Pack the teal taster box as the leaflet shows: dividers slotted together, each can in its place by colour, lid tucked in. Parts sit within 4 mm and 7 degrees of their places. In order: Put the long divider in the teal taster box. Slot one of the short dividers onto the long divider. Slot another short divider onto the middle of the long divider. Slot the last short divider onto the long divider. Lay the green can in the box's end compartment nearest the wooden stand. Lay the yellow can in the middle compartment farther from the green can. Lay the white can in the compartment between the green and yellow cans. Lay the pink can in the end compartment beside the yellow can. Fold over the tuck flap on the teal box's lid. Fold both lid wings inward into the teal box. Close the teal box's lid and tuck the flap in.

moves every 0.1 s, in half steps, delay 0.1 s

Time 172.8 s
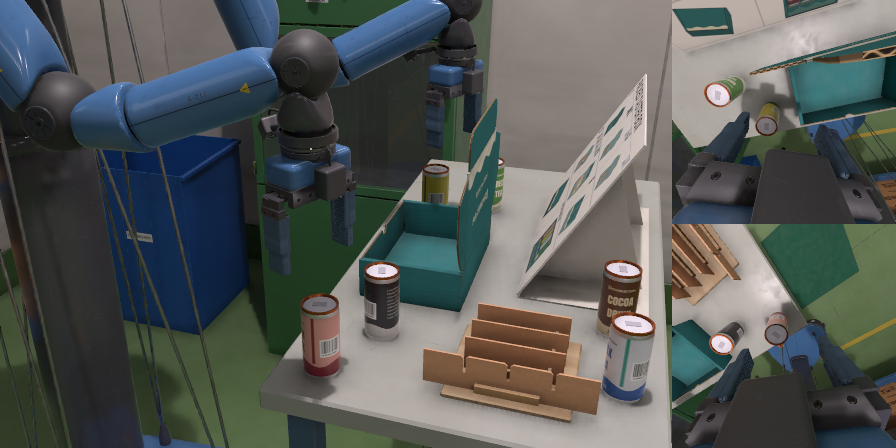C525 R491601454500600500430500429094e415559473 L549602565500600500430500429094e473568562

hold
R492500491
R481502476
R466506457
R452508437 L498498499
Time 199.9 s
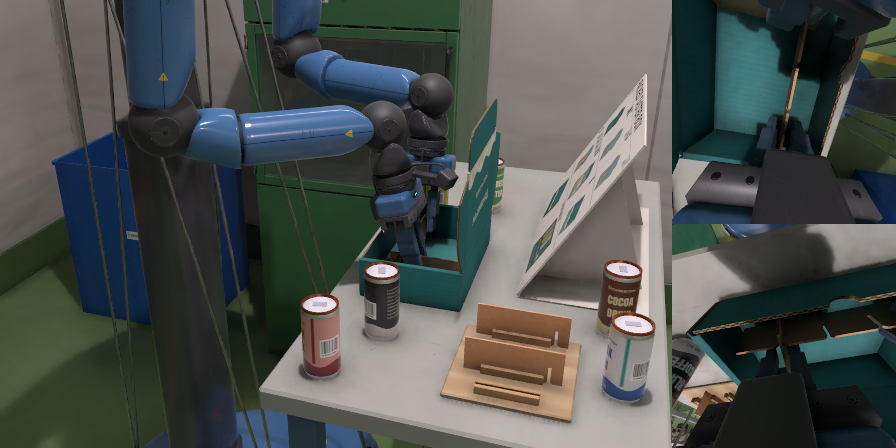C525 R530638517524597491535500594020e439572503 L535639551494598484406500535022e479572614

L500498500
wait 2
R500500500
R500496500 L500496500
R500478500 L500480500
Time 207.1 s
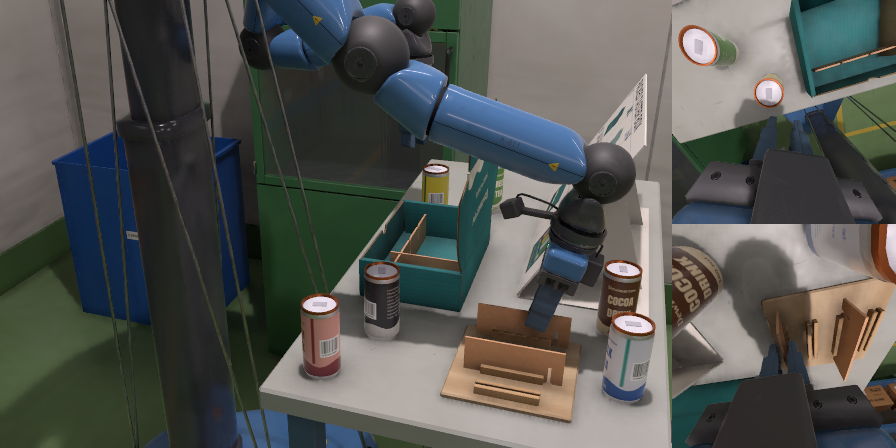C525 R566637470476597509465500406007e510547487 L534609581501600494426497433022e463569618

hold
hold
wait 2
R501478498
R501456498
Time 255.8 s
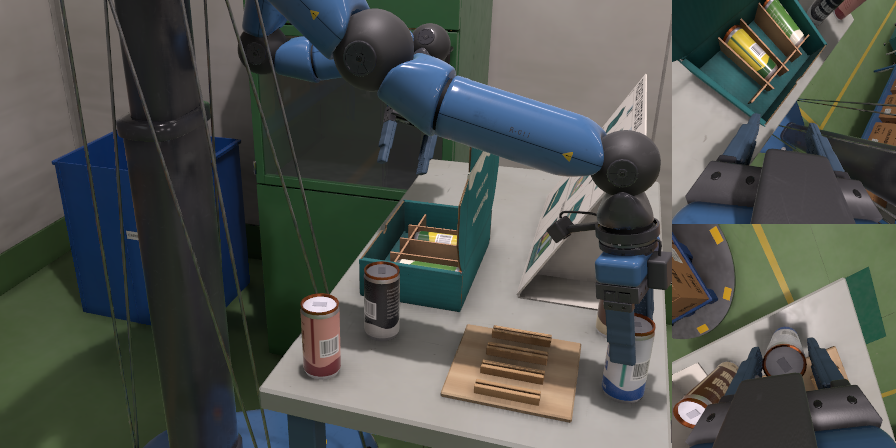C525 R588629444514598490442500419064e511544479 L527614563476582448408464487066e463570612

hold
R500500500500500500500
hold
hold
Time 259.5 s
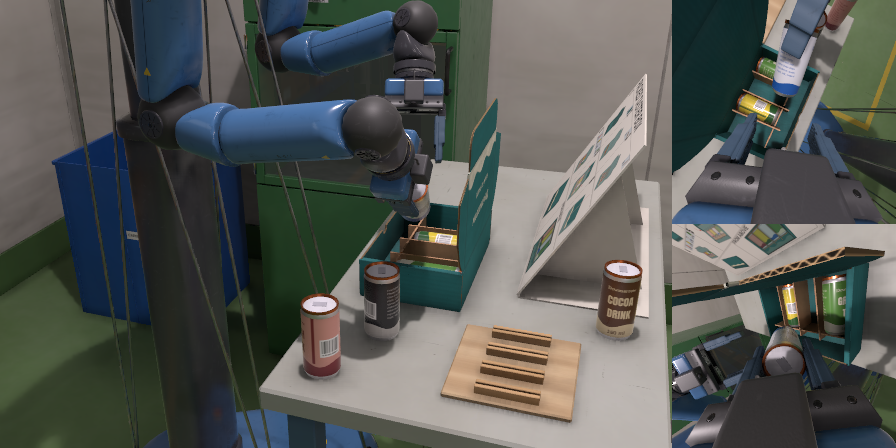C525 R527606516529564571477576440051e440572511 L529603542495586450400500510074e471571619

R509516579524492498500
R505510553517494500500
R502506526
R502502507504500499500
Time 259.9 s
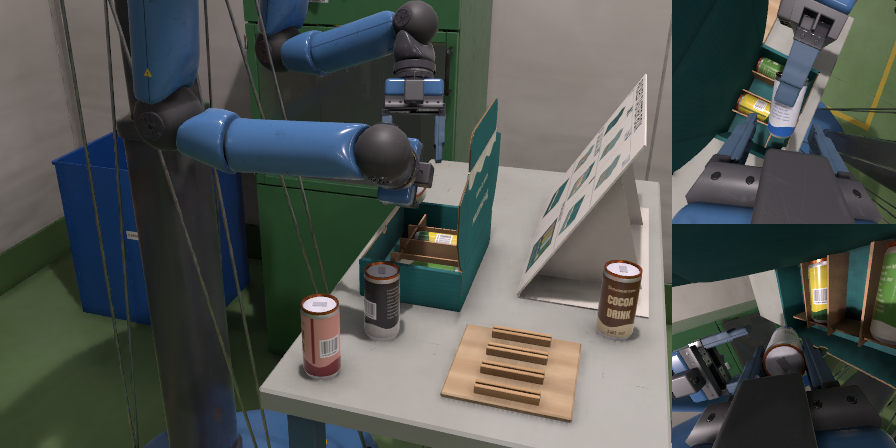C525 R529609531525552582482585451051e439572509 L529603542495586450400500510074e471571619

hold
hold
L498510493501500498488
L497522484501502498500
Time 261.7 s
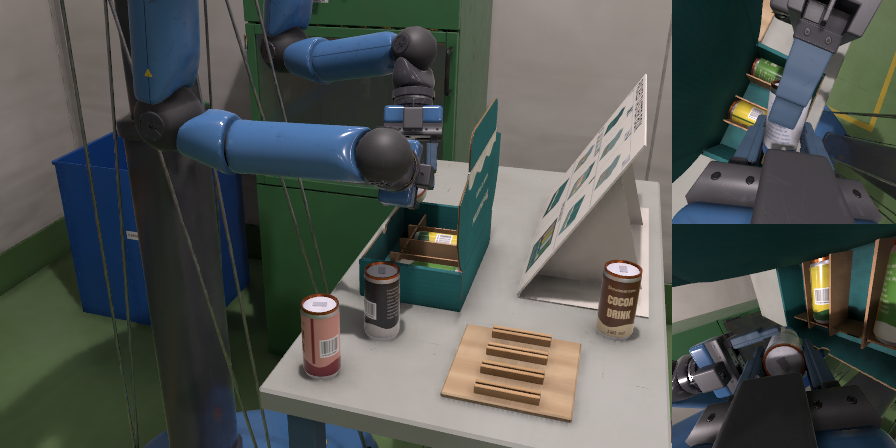C525 R529610531525551582482586452051e439572509 L529613536495587450401500510049e474571619

hold
R500500500500500500515
hold
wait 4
R496494492 L501498498502498501500
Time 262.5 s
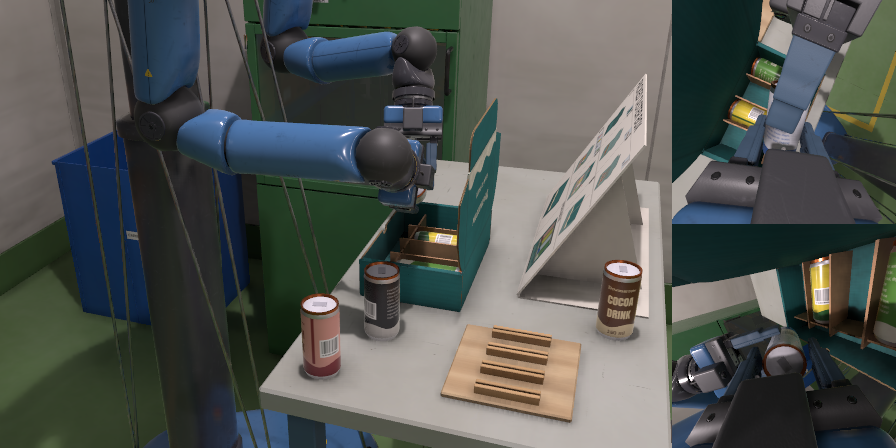C525 R529610531525551582482586452066e439572509 L529613536495587450401500510049e474571619

R493484477 L501500496504490501500
R483476456498500499510 L500500494507482504500
R472472440496500501500 L501500492510474508500
R461480428487502502500 L504500489512468508500
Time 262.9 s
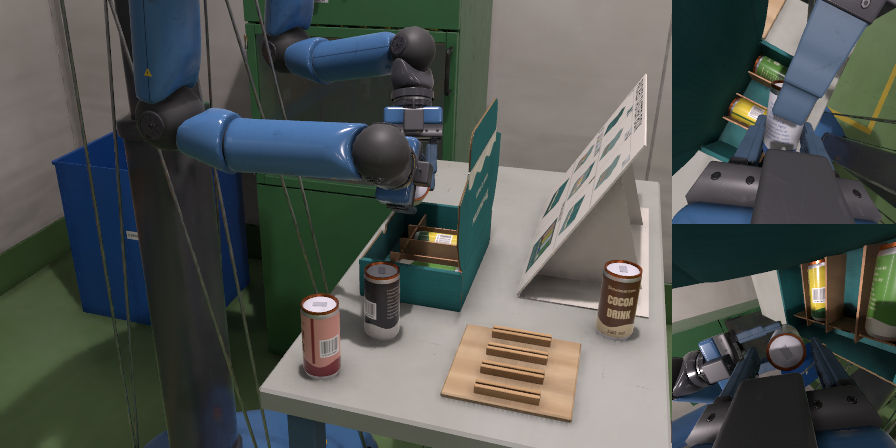C525 R527607526525552582482586451076e439572510 L529613535497588453400498503049e475571619

R453498422475502504500 L504502489513466506500
R452510424468502506500 L501502490513466506500
R458516431464504507500 L501502490512466508500
R463518436463504509500 L501502490512464508500
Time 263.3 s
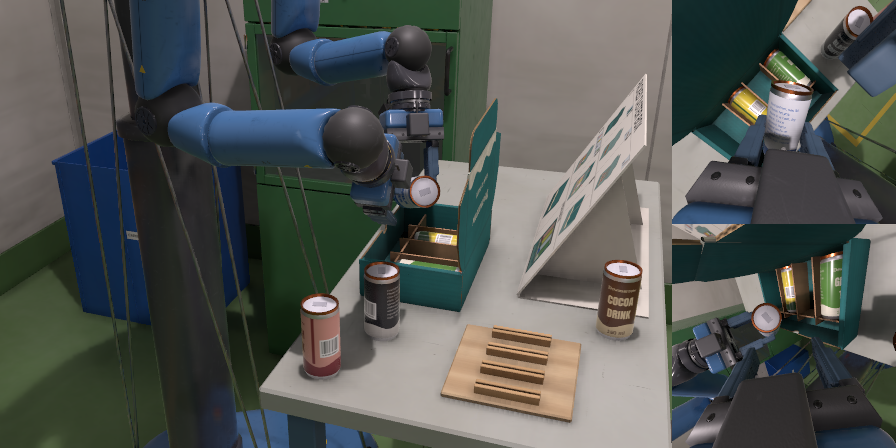C525 R518605509525564572479576439076e438572514 L529614533503592462403494478049e479572617

R468518440463504509500 L501502490512464508500
R470516439463504510500 L502502488512466508500
R469516436464504511500 L501502490514466509500
R468514434464502511500 L501502490514466509500
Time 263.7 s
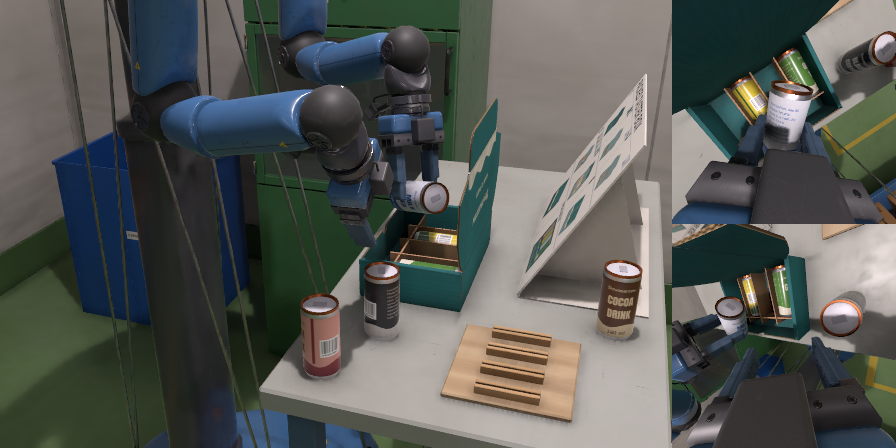C525 R511609496523583551473556422076e437571517 L530615530506596472413491452049e483573613

R465512429464502513500 L502502488512466508500
R465512424465502515500 L502504488512466508500
R462510421467500516500 L502506488512466508500
R460512419467500516500 L505506487513466506500
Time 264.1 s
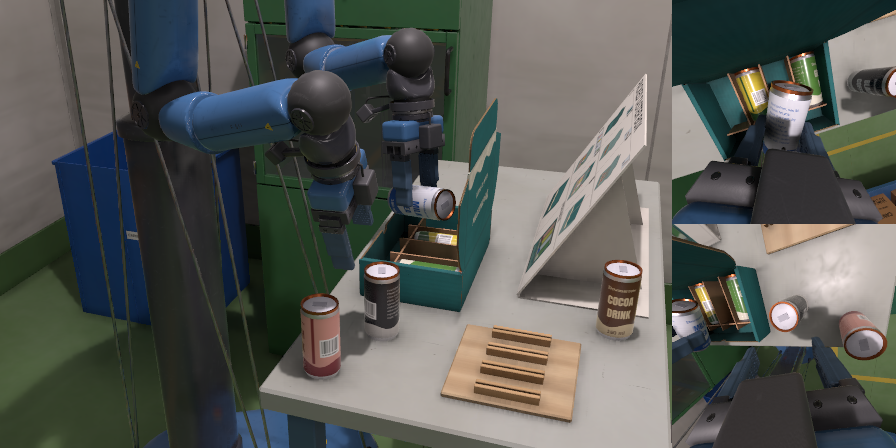C525 R503612480515595527467531411076e437571517 L530616528505598483429492430049e488573606

R458518418468500519500 L509508486513466506500
R463522430473500516500 L512514485512466508500
R471520448479500512500 L517520482512466508500
R481514468487500508500 L518520485511470506500
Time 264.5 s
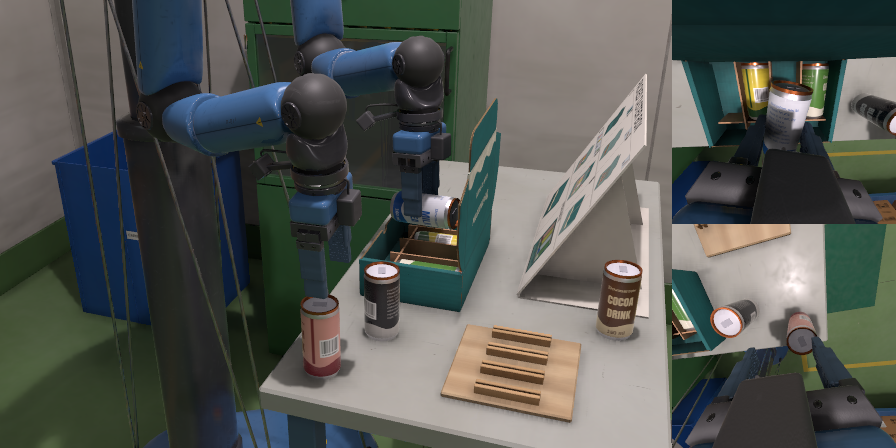C525 R495615463503600506465507407076e439572517 L532618525503600494450496413049e492572598

L515514488508480503500
L508508494504488501500
L503502499
hold
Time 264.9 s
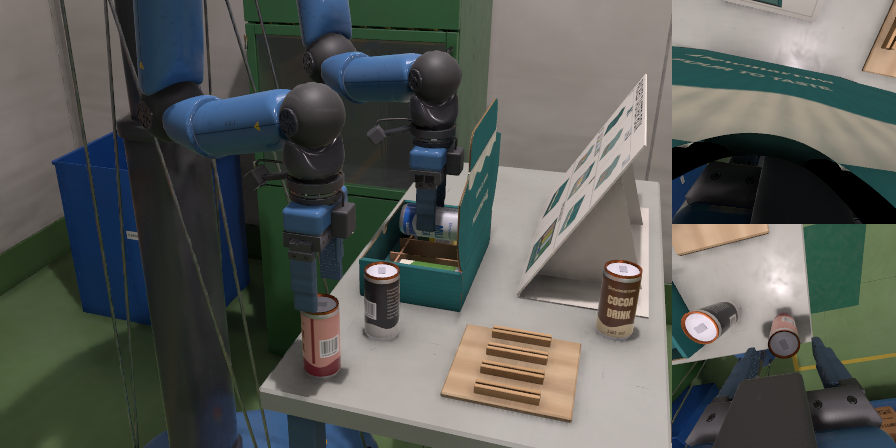C525 R492617459500600500465500406076e439572517 L535622522500600500465500406049e496571591

hold
hold
R501514498500498500488 L505504498
R501530498 L512510496500502500500
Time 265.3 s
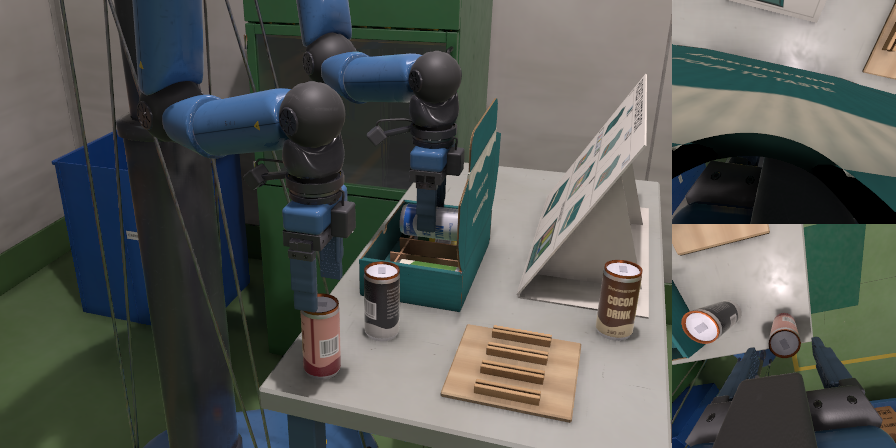C525 R492617459500600500465500406076e439572517 L535622522500600500466500406049e496571591

R500540500 L510516495
R500544500 L505520498
R500540500 L500522500498500499500
R500530500 L500522500
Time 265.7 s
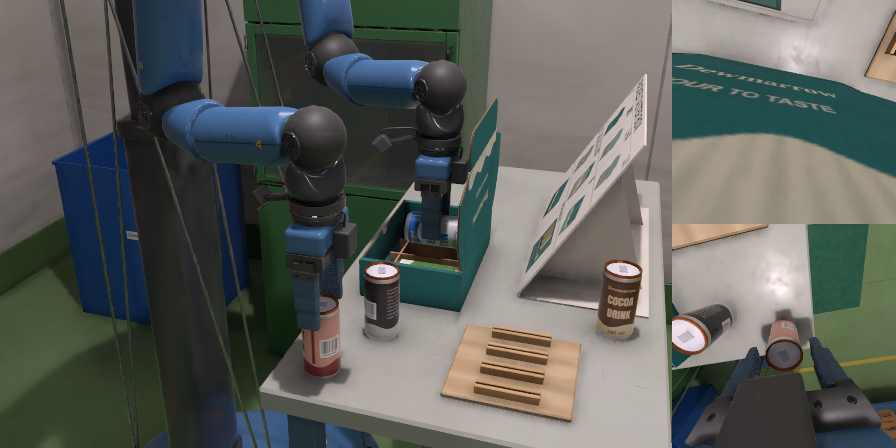C525 R493624459500600500466500406070e438572518 L537625521500600500465500406049e497571590

R500516500 L500524500
L500522500
L500518500
L500512500
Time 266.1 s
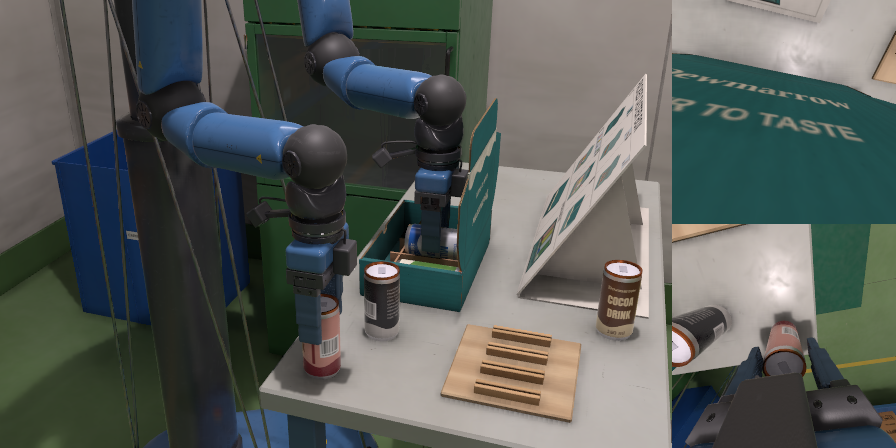C525 R493630459500600500466500406064e438572518 L537631521500600500465500406049e497571590

hold
hold
R499500502500500500481 L498498499500500500510
L498498499500500500507
L500498500
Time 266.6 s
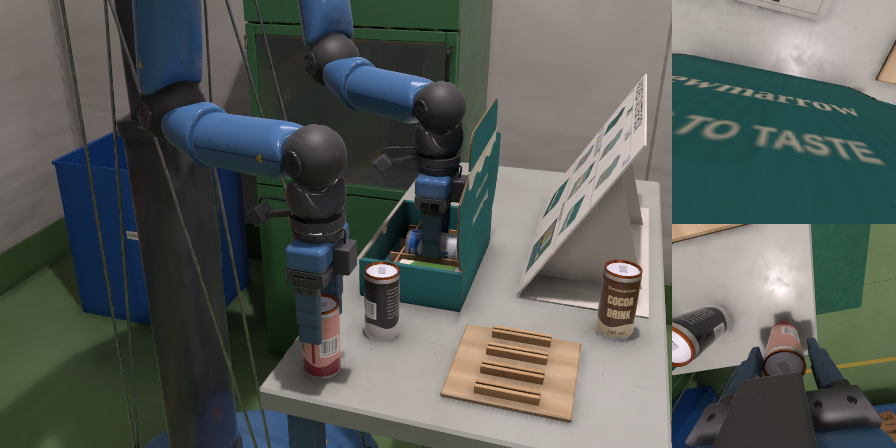C525 R493630459500600500466500406064e438571518 L537633521500600500465500406049e497571590

hold
hold
hold
hold
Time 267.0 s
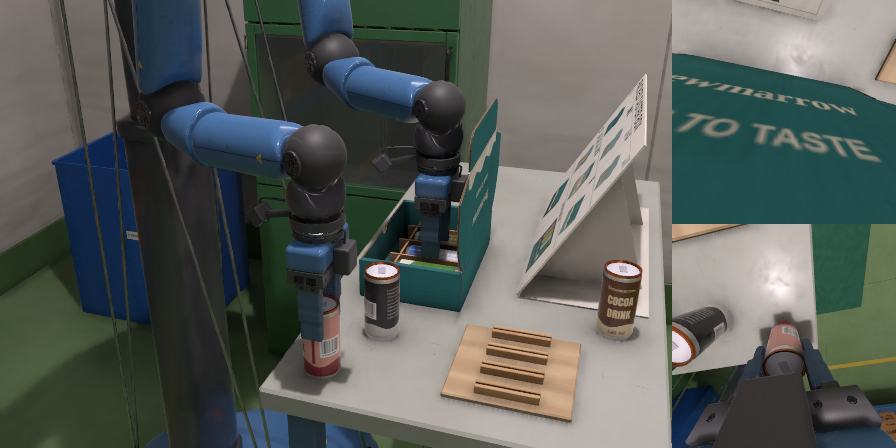C525 R493630459500600500466500406050e438571518 L537633521500600500465500406056e497571590

hold
L499480502
R500496500 L497458501500502500518
R500480500 L494440506496510499500
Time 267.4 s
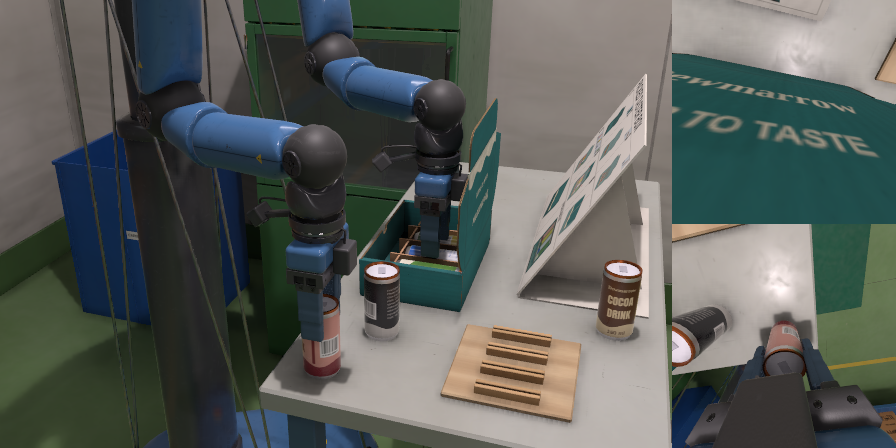C525 R493630459500600500466500406050e438571518 L537631521500600500465500406056e497571591

R499460502 L489430513493518496500
R501440515503500499500 L487442519490526492500
R503430533507500498500 L488460521488532492500
R508442564511500498500 L492472523488534492500
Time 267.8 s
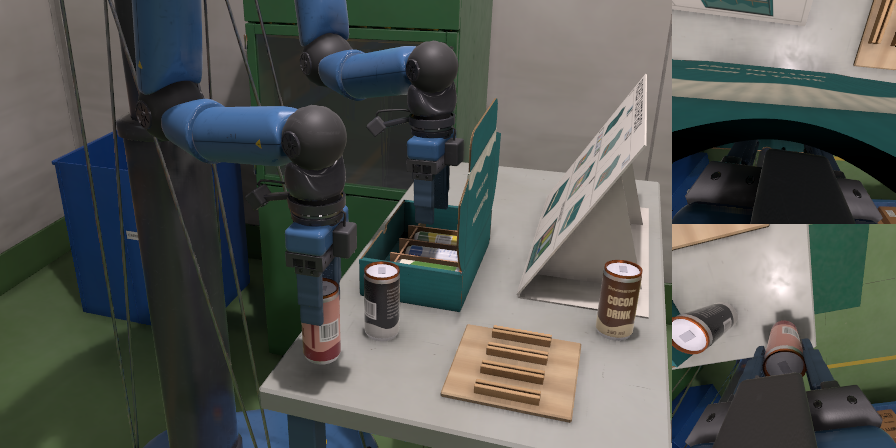C525 R493622460500600501466501406050e438571518 L535618524503600494454496411066e494572595

R511462591516500497500 L495478520488534492500
R515476604522498493500 L496484518488532492500
R521482606527498488500 L496486518488532492500
R528482603532498488500 L493486519489534494500
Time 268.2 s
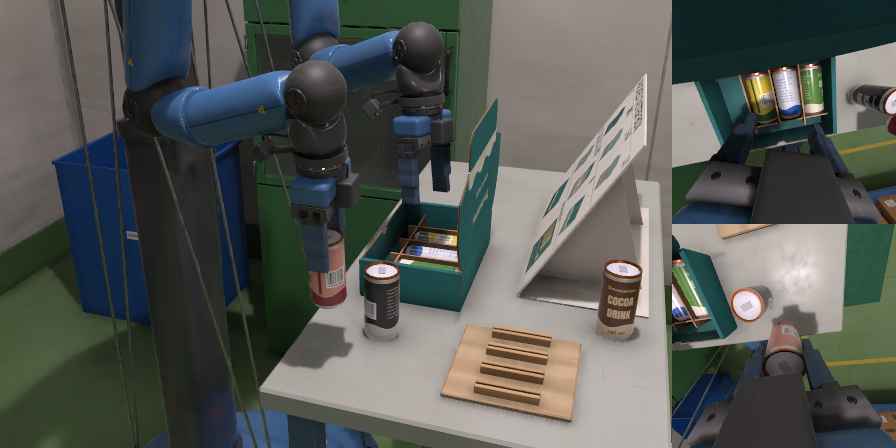C525 R495612478503599512466512407050e432570520 L534613528507598484432492427074e489573604

R536480597534498488500 L494486517489534494500
R543480589536496489500 L496488518488532492500
R547482579537496491500 L496488518488532492500
R547488571536496493500 L496488518488534492500
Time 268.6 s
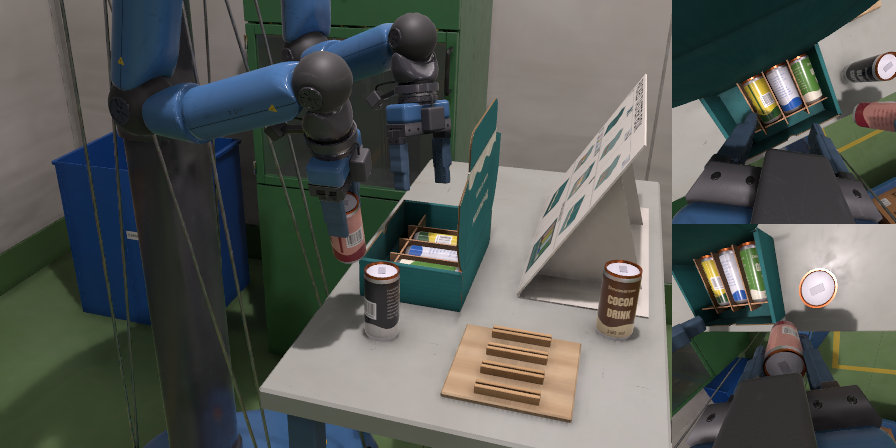C525 R502608499511593535470537412050e428570518 L533610532507596473416491447074e484573611

R549494566536494493500 L494488517488534492500
R549498561535494495500 L493488519488532492500
R550502557535494495500 L493488519487532494500
R549506555537494496500 L494488517487534494500
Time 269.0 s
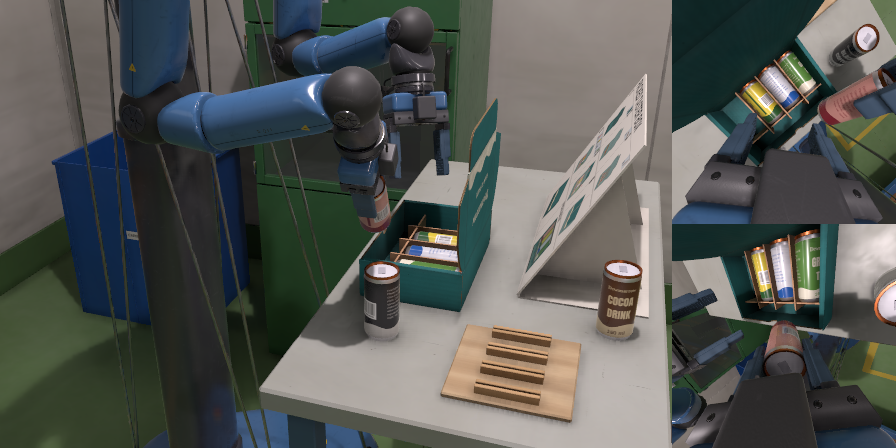C525 R513607514512580559476560423050e434571513 L532607536504593463405493471074e479572617

R549506553537494498500 L494488517488534492500
R549506549534494499500 L493488519488532492500
R546508545532496498500 L494488517488530492500
R534506535526496498500 L495492513491524495500
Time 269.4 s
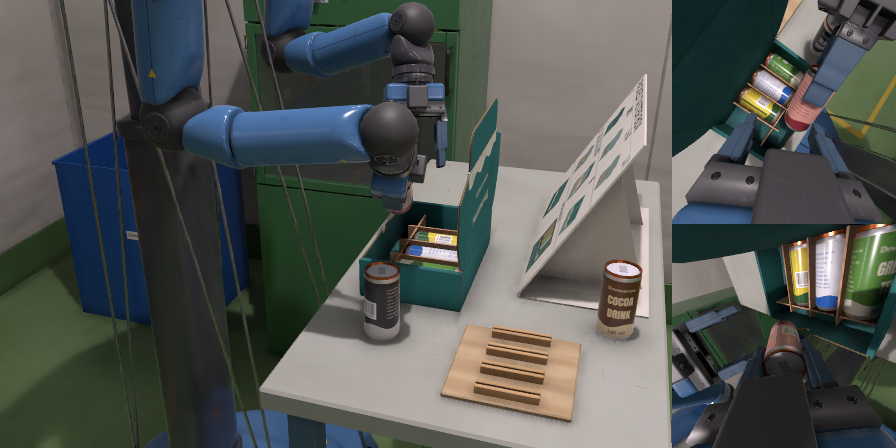C525 R523608526510562578480578441050e442573508 L530605540499589454400497496074e473571619

R522504522518498498500 L497494509495516496500
R511502510509500499500 L496496505496508499500
R504500501
hold
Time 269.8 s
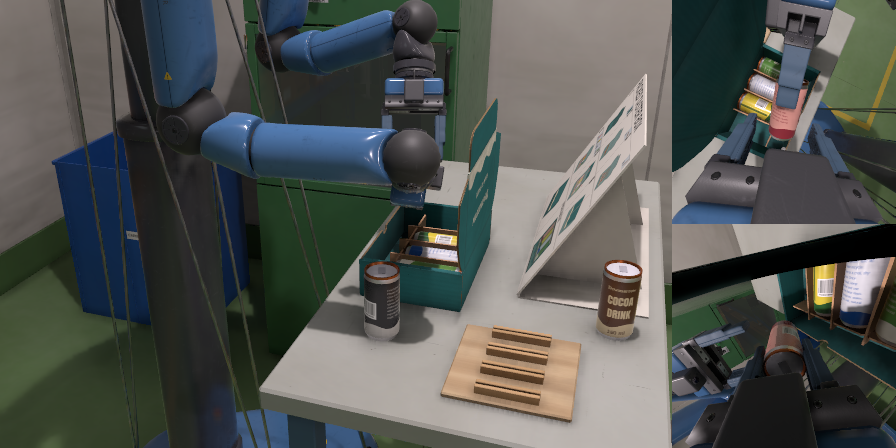C525 R528610531508550586482586452050e448573506 L530603542495586450400500510074e471571619

R500498500
L501502498502500501488
L499512491
L497522484500502500500
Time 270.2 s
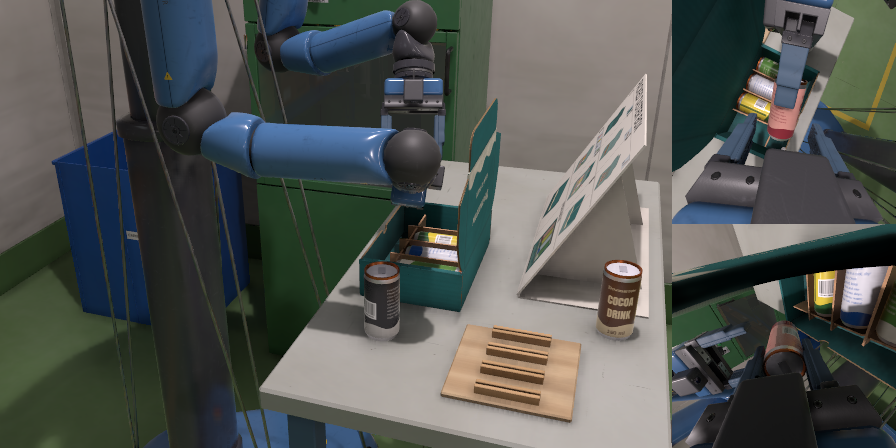C525 R528609531509550586482586452050e448573506 L529603542495587450400500510074e471571619

L498528482
L498532480
L498530482
L496524486
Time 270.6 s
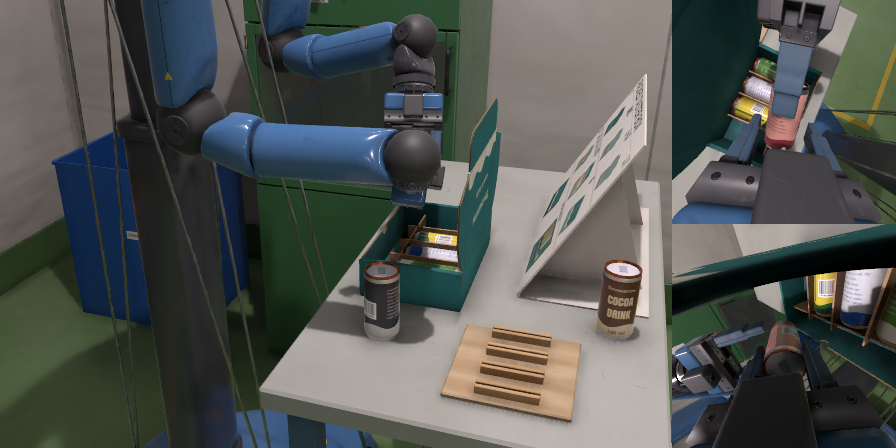C525 R528609531509550586482586452050e448573506 L529609538495587450401500511062e473571619

L498514493
hold
hold
L500498500500500500483
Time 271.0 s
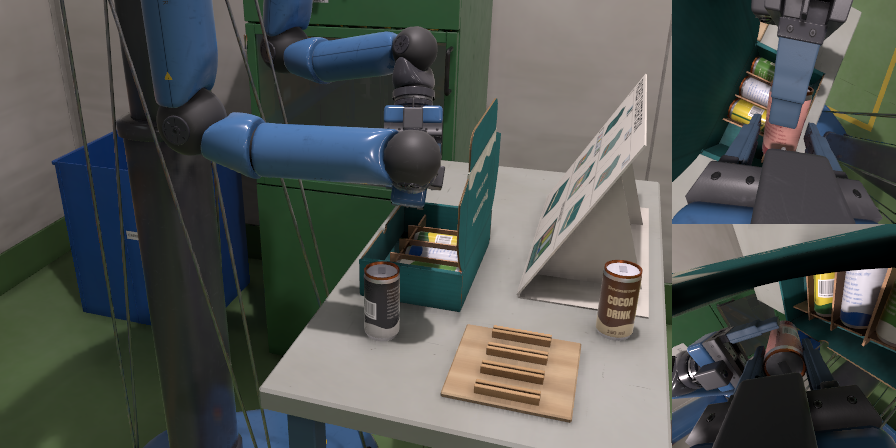C525 R528609531509550586482586452050e448573506 L529613536495587450401500511062e473571619

hold
hold
L498500499
hold
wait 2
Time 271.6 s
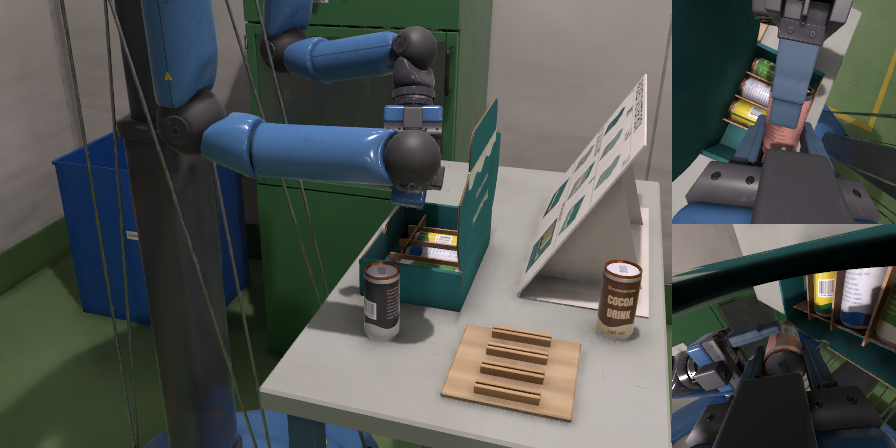C525 R528610531508550586482586452050e448573506 L529613536495587450401500510049e473571619

L500500500500500500496
hold
hold
R500500500500500500516
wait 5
R499494491 L501498503502496501500
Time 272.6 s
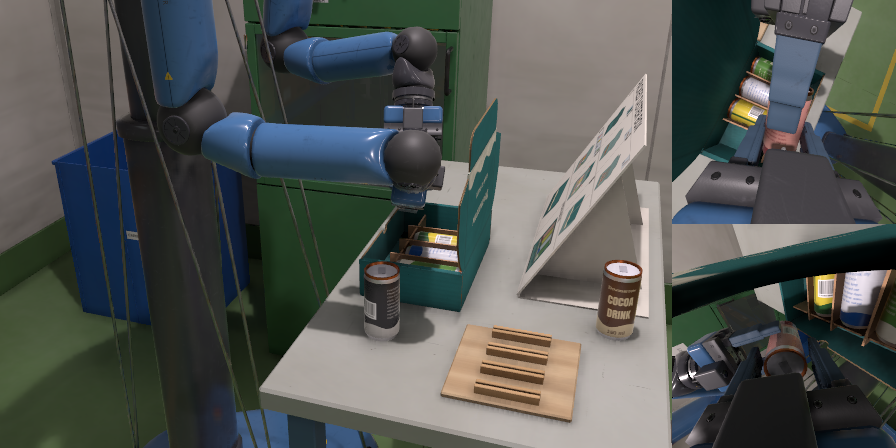C525 R528610531508550586482586452066e448573506 L529613536495587450401500510049e474571619

R496484473 L503498503504490501500
R495474454501502503500 L506500506505482504500
R494468443506506506500 L509502510508474507500
R495472452510512514500 L511502510512468508500
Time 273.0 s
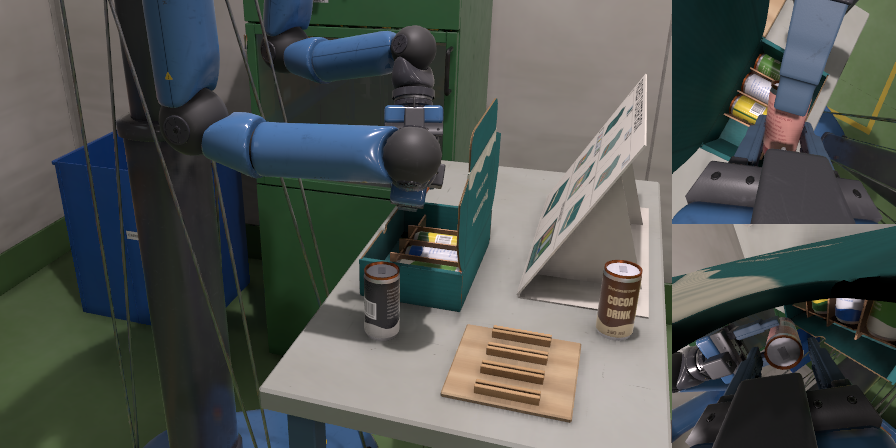C525 R528606526509550586481586452066e449573506 L529613537497588452400498503049e474571620

R496488475511516523500 L511502510514466507500
R496498494514516528500 L511502512514466507500
R493502502517516531500 L510502514512466508500
R493502502517516531500 L510502514512464508500
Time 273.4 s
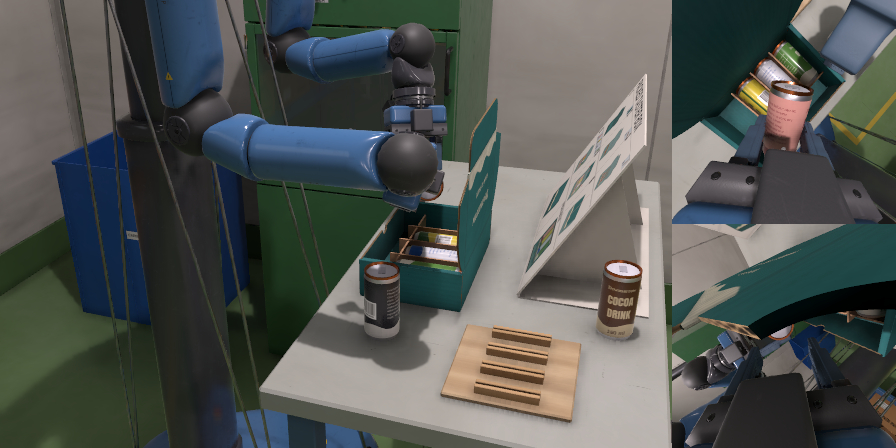C525 R527603519511545589466586461066e450573505 L531614539502592460402494481049e475571619

R493500502517516531500 L510502514512464508500
R493500502517514531500 L511502512514466509500
R493500502517514531500 L511502512514466509500
R494500500517516531500 L511502512513466506500
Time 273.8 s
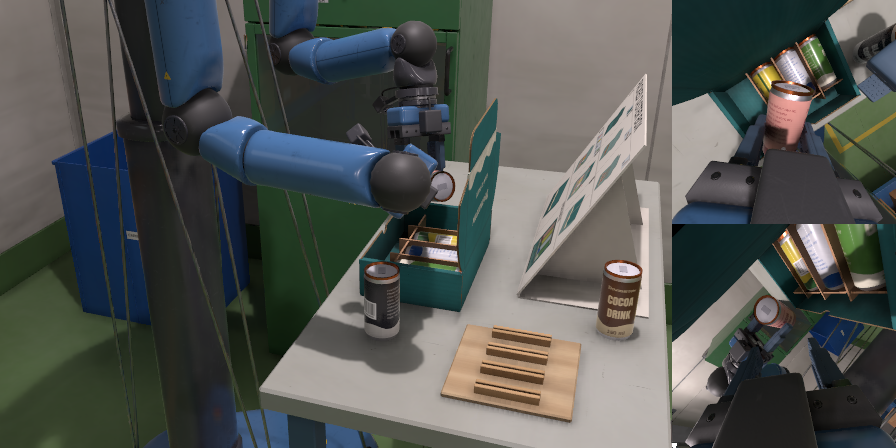C525 R525603520512535593440577479066e450573505 L534615542505596472413490451049e478572617

R494498500517516529500 L511504512513466506500
R494498500517514529500 L513504513512466508500
R492498497515514530500 L513504511512466508500
R492498497515514530500 L513506511514466507500
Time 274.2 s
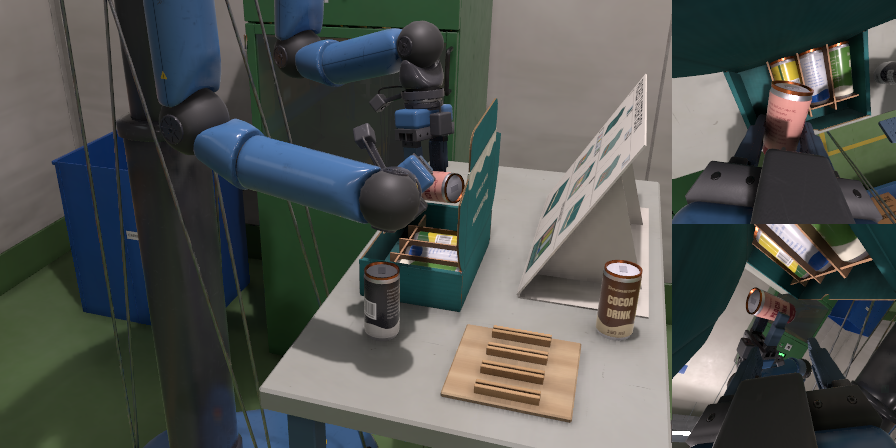C525 R524603520516526595422562496066e449573506 L537616545506598483430491430049e481573614

R492498497517516531500 L516510510514466507500
R493498496517516531500 L521514507512466508500
R495498496517514531500 L525520507510466508500
R495498496517514531500 L526520505511472506500
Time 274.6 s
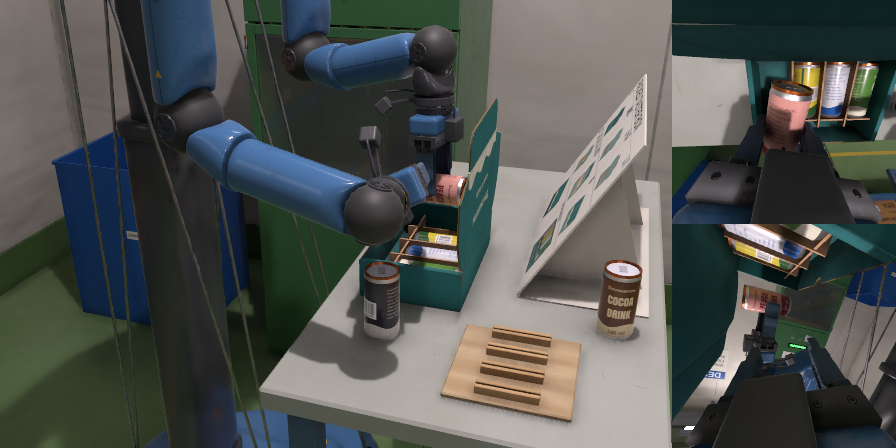C525 R522603519522519596410541513066e446573508 L540619547502600494451496413049e485573609

R493500496515516530500 L520516503508480503500
R493500496516516529500 L513508500504488501500
R495498496516516529500
R495498496512512525500
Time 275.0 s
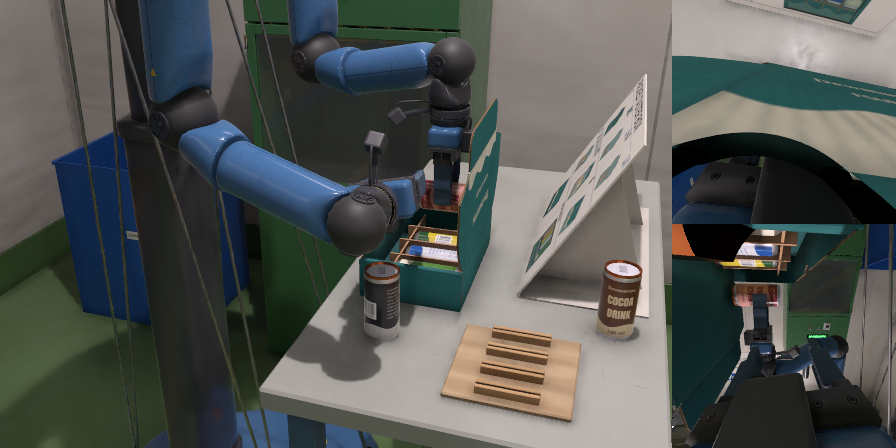C525 R521603518530513595405517527066e444573510 L545622548500600500466500406049e489573605

R497498497511508518500
R499500497507506511500
hold
hold
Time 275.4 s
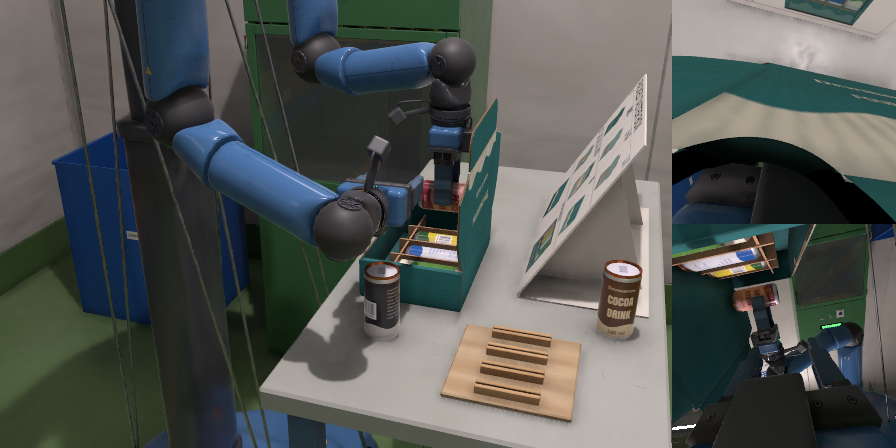C525 R521602517534510593406501534066e442573512 L545622548500600500466500406049e489573604

hold
hold
hold
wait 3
L505504498
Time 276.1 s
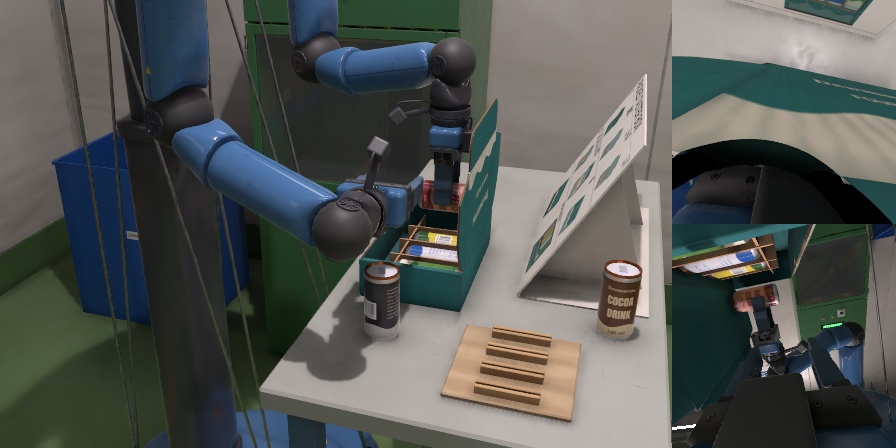C525 R521603517535510593406500535066e442573512 L545622548500600500466500406049e489573604

L511512493502500501500
L508520494
L503524497
L500522500
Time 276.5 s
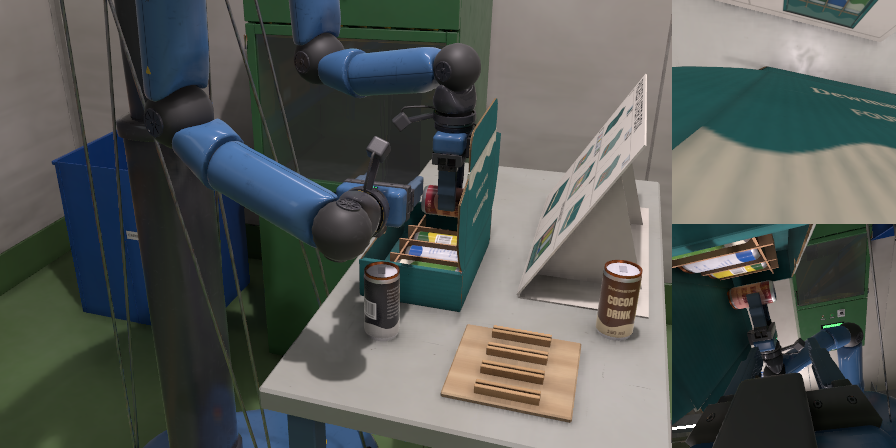C525 R521603517535510593406500535066e442573512 L546625547499600501466500406049e491573603

L500516500500500500510
L499508502500500500507
L500500500
hold
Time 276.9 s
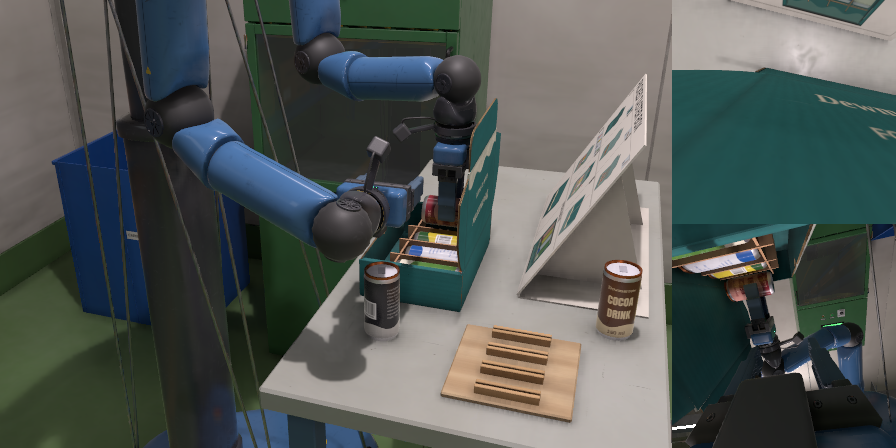C525 R521603517535510593406500535066e442573512 L547629547499600501466501406049e491573603

hold
hold
R509488486500500500460 L495492490500500500538
R521474471500502500500 L489486475
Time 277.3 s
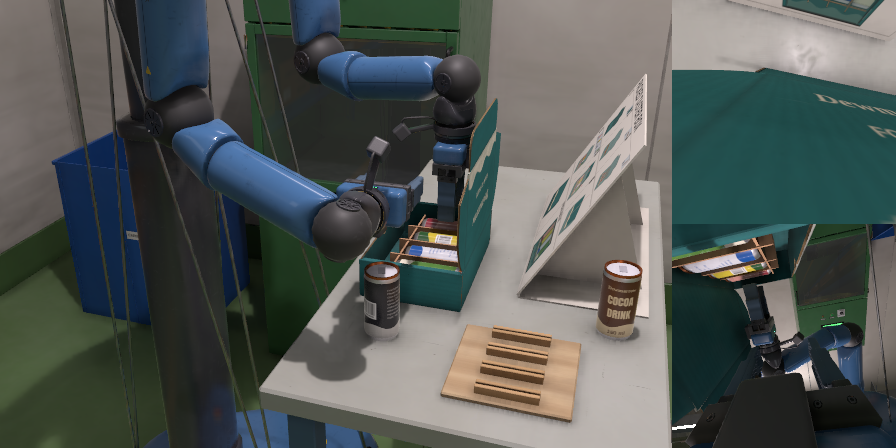C525 R521603517535510593406500535066e442573512 L547629547499600501466500406056e491573603

R535458453500504500500 L480492447
R546448440500504500500 L469500424500502500500
R554440434500504500500 L465504412
R556436437 L468504415
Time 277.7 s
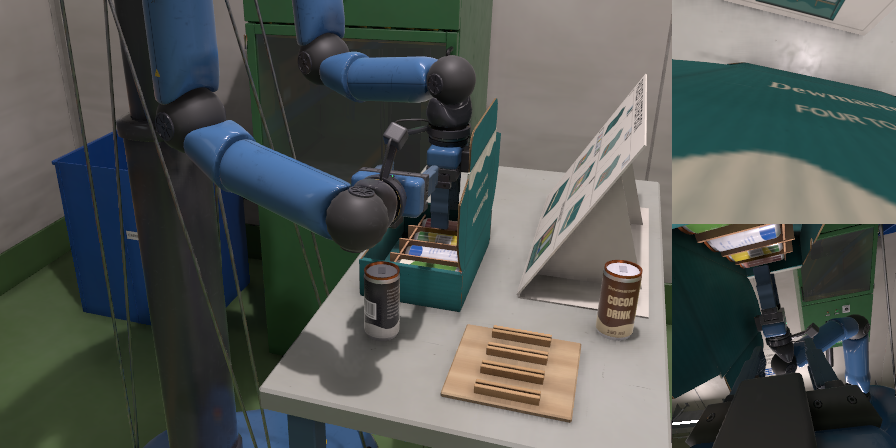C525 R528594508537510592407500537049e449573507 L542627536500600501465501406077e494572598

R555434445500500500500 L474502434498500499500
R552434454500496500500 L481502456
R540446469 L490500480
R525462481500496500500
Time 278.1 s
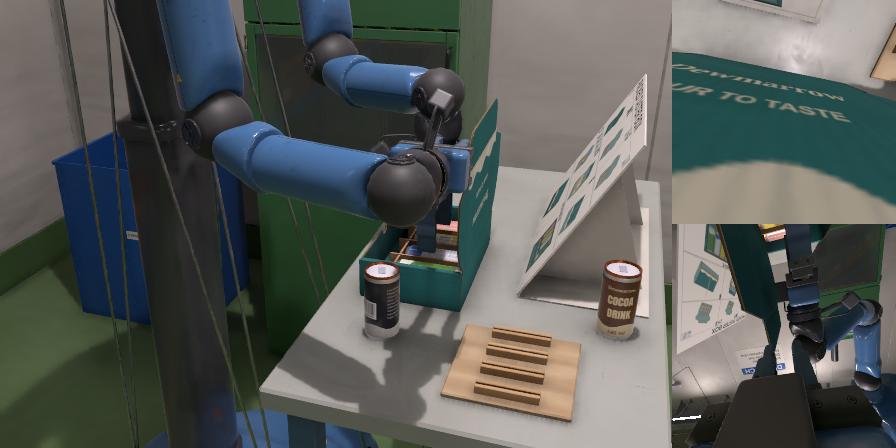C525 R540580495537511592407500537026e460572496 L537628521500600501465501406094e497571590

R511480491
hold
L500500500
hold
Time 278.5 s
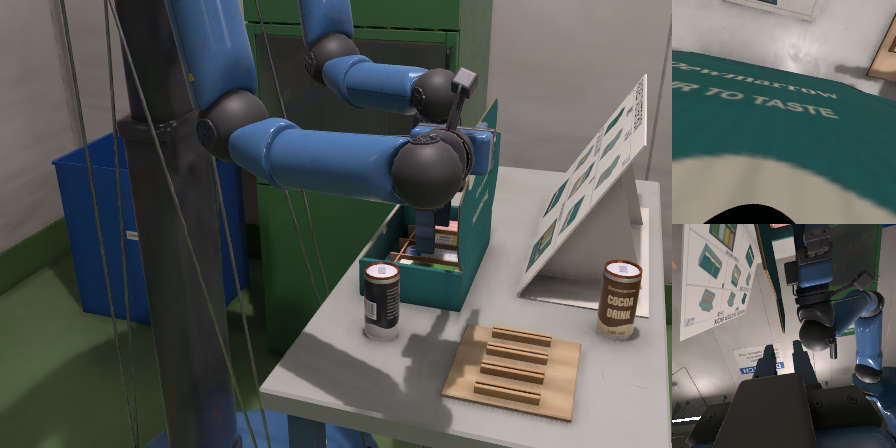C525 R544575492535511593406500535026e464571492 L536628520500600500465500406094e497571590

hold
hold
L502500501
hold
hold
